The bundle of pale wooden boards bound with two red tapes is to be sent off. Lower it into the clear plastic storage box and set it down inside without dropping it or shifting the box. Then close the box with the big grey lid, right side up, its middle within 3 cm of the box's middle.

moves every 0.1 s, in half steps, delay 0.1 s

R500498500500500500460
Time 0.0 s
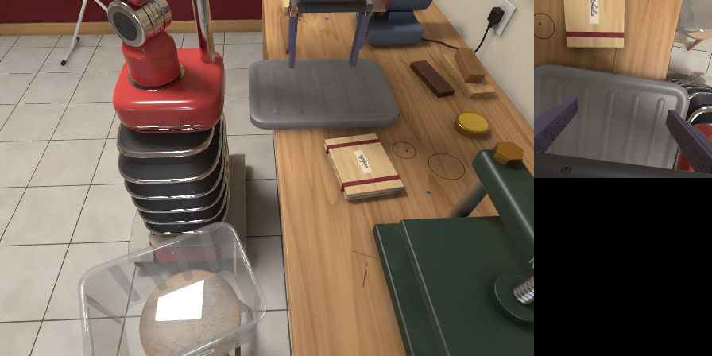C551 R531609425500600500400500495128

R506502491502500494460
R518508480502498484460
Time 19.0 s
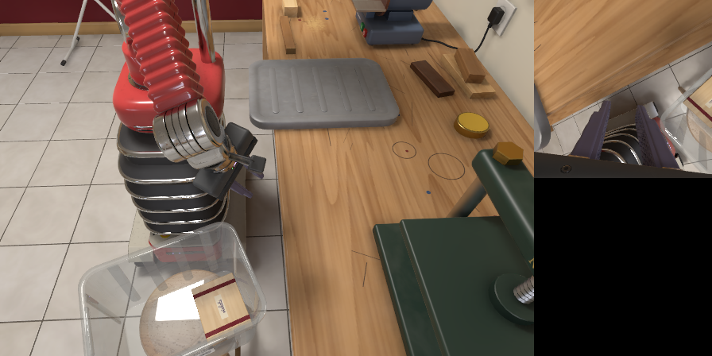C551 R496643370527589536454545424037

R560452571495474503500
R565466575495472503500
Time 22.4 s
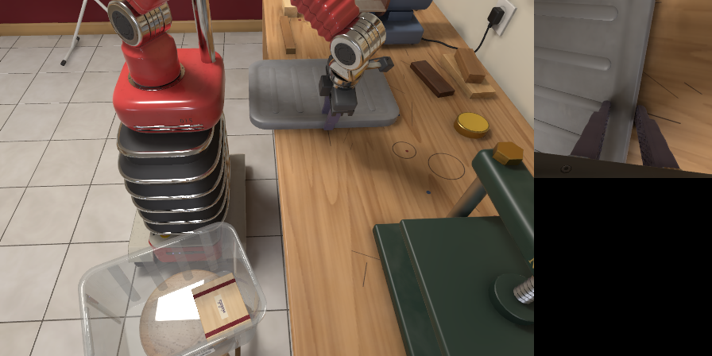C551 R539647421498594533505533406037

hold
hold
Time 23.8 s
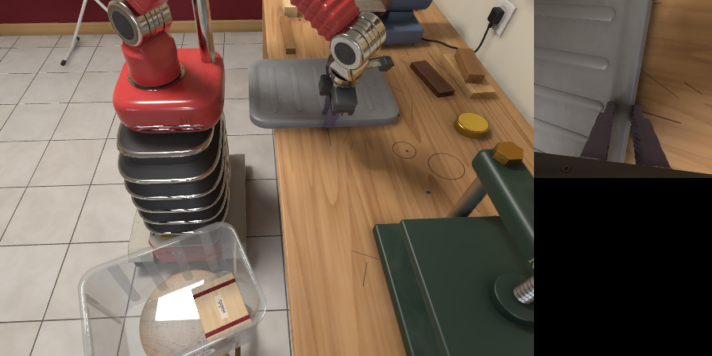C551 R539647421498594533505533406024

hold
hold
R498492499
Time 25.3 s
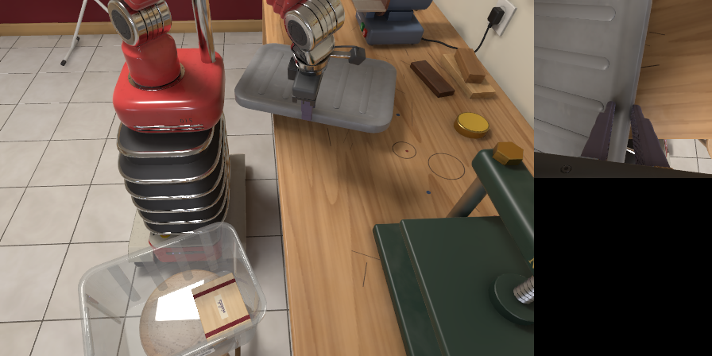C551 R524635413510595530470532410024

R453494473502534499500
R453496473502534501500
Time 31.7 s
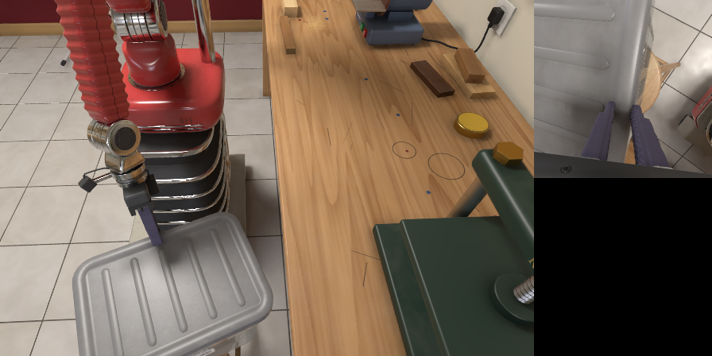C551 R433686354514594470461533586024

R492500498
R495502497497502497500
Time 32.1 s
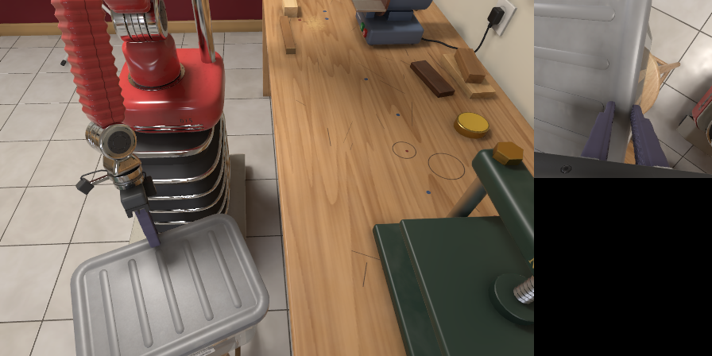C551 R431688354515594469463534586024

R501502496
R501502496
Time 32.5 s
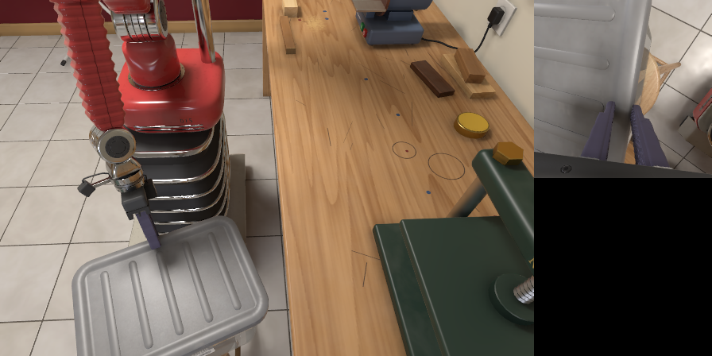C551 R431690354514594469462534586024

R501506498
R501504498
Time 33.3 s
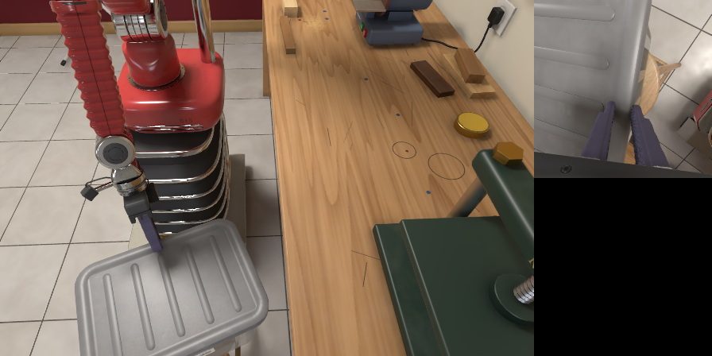C551 R431693354514594469462534586024

hold
R500496500
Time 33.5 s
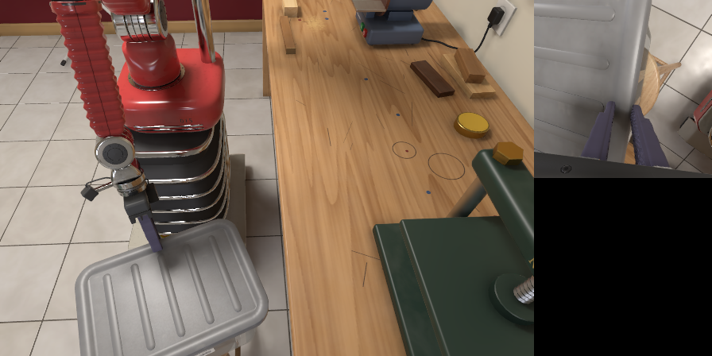C551 R431693354514594469462534586024

hold
hold
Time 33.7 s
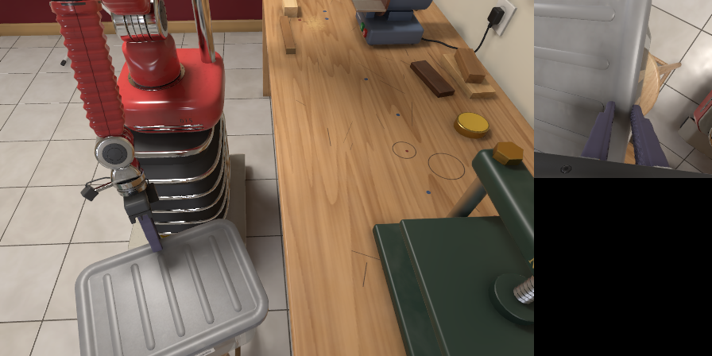C551 R431693354514594469462534586024

hold
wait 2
R500496500498500499500
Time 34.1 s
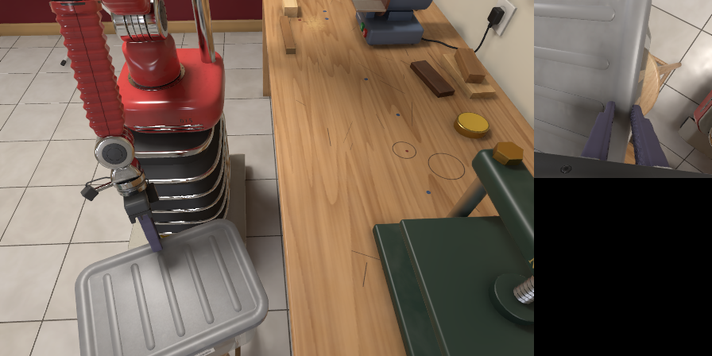C551 R431693354514594469462534586024

hold
hold
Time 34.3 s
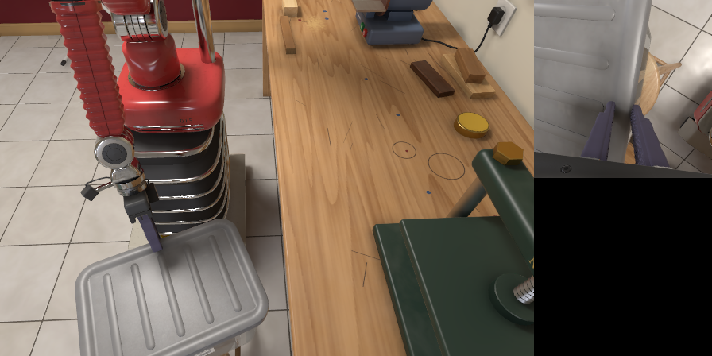C551 R431693354514594469462534586024

hold
R500498500500500500513
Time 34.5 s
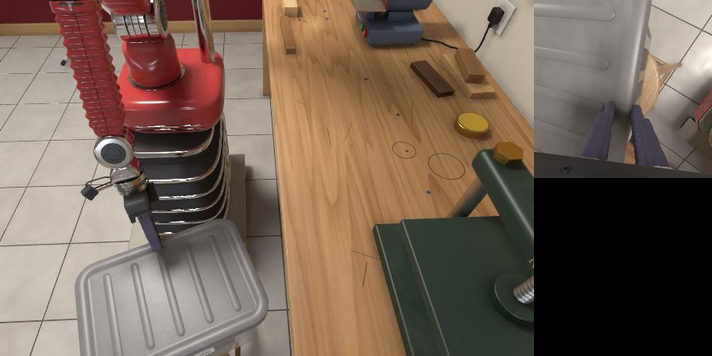C551 R431693354514594469462535586024

hold
hold
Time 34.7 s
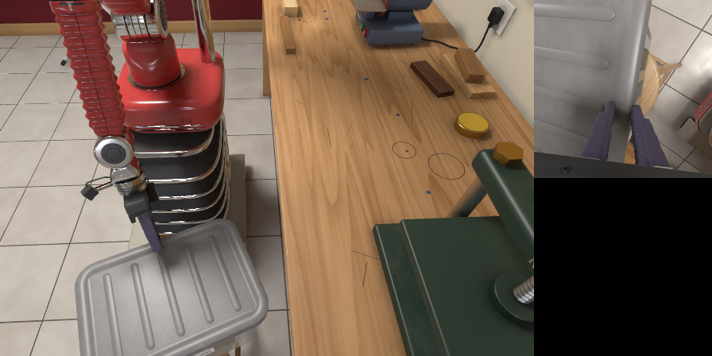C551 R431693354514594469462534586024

hold
R501496498
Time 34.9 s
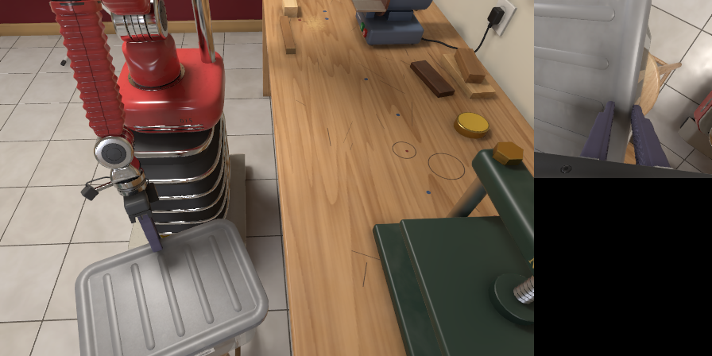C551 R431694354514594469462534586034

hold
R501494498
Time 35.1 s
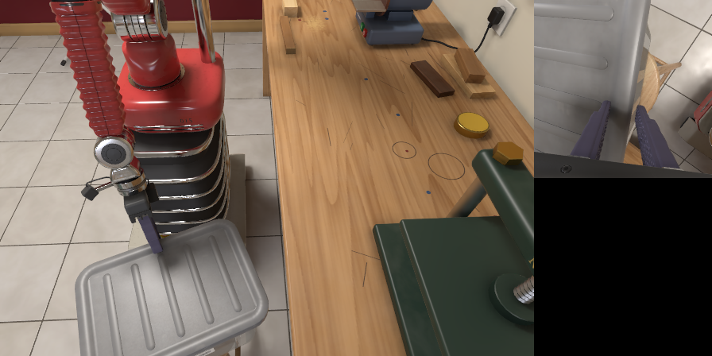C551 R431694354514594469462534586037

R501488498502500501500
R501478498
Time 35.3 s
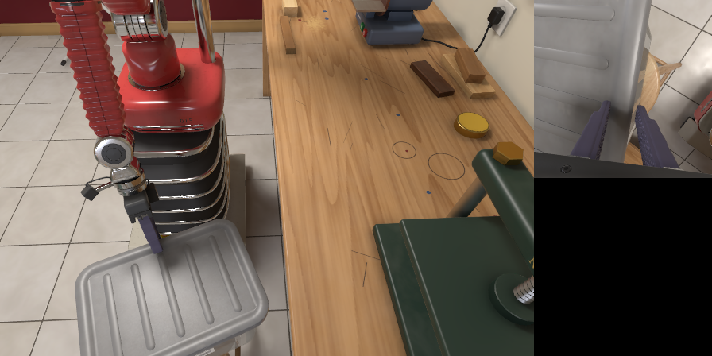C551 R431693354514594469462535586037

R501470498502500501533
R499456498500500500500
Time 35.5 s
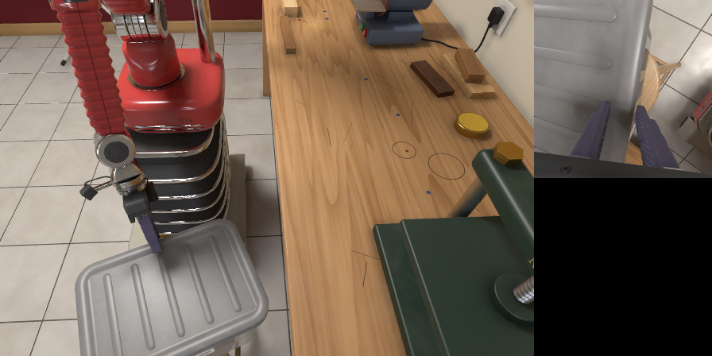C551 R431692353514594470462534586037

R496440499
R488424499
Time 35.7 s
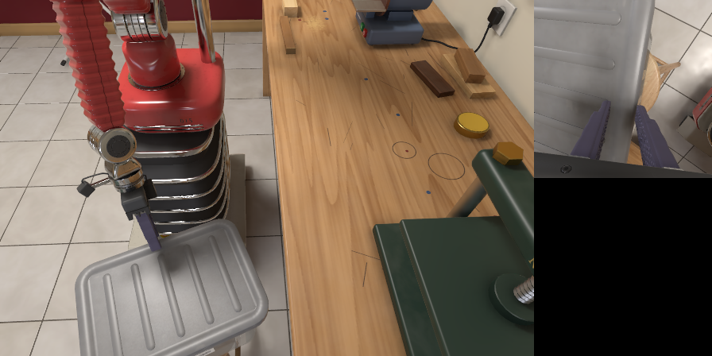C551 R431686353514594470462534586037

R480414499
R476410498
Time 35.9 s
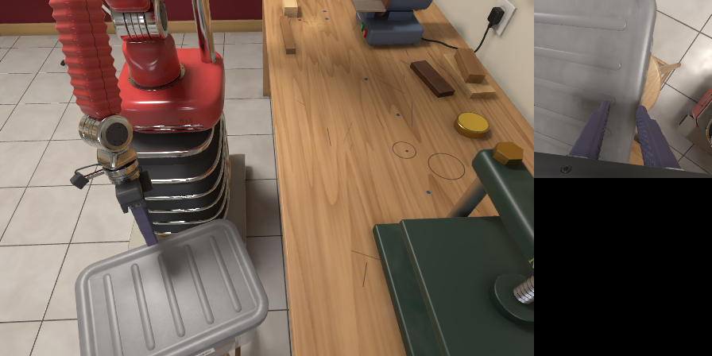C551 R430678353514594470462534586047

R476412498
R478424498
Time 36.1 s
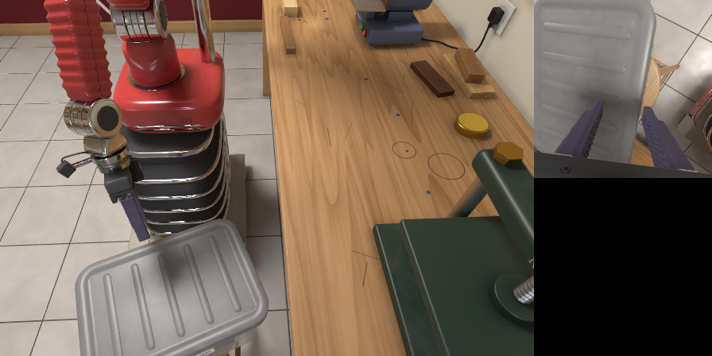C551 R428671353514594469462534586061

R482440499
R490466499
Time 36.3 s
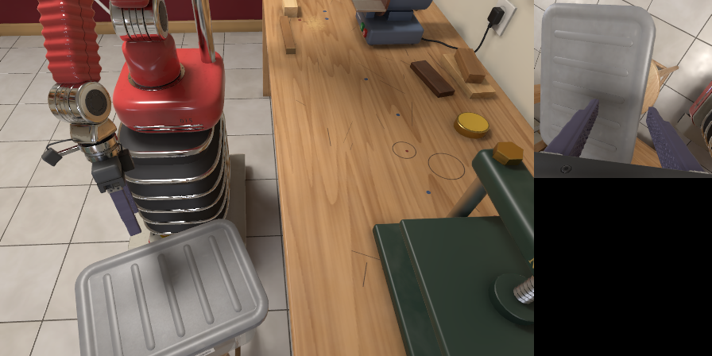C551 R425663353514594470462534586070

hold
R500496500
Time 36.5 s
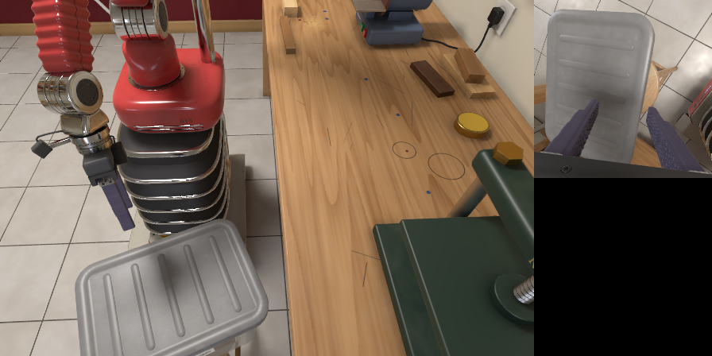C551 R424659353514594470462533586070

hold
hold
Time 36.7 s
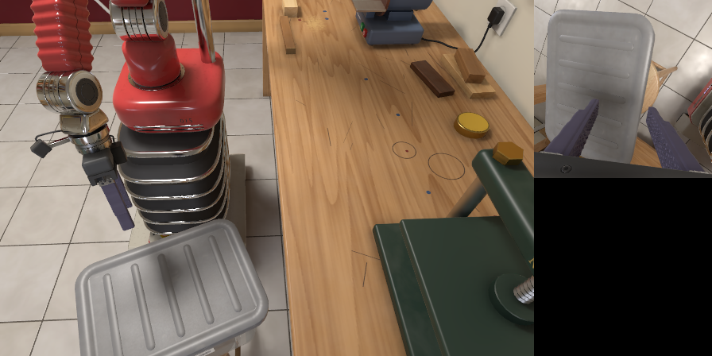C551 R424658353514594470462533586070

hold
hold
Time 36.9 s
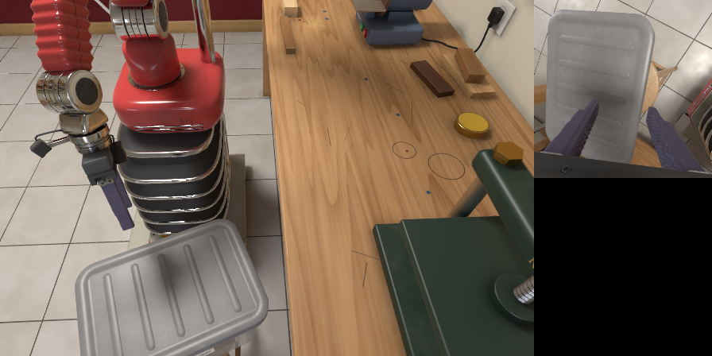C551 R424658353514594470462533586070

hold
hold
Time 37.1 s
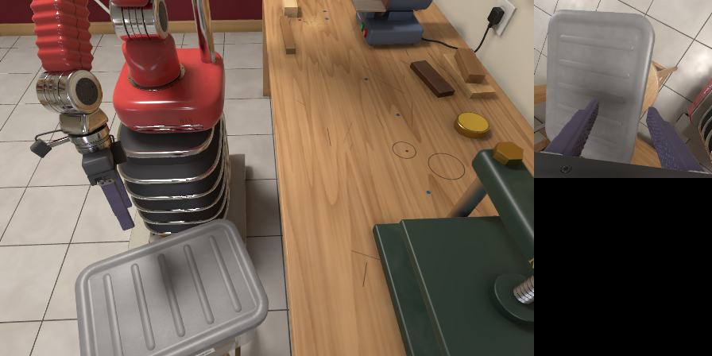C551 R424658353514594470462533586070

hold
hold
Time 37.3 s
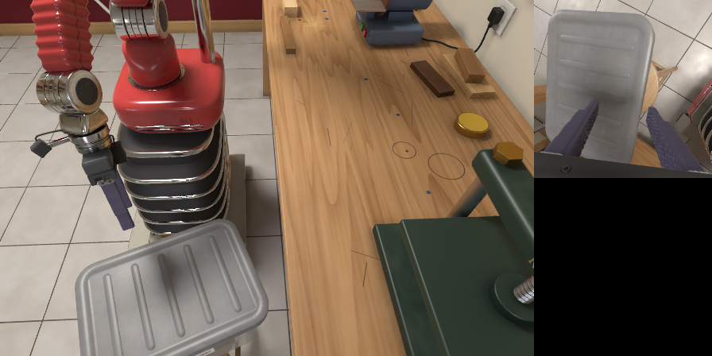C551 R424658353514594470462533586070

hold
hold
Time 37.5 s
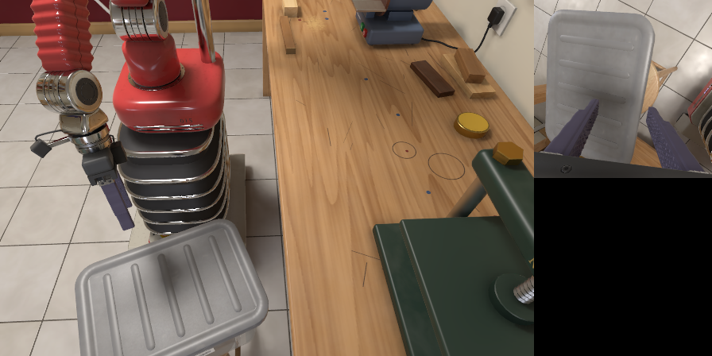C551 R424658353514594470462533586070

done
